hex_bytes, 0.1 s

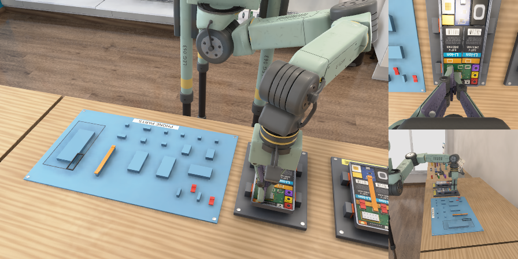R 143 523 417, 0 100 0, 97 0 -25, 0. Camera 1433, 0 66 75, 100 0 0

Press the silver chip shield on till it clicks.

80080081A800800800FFF
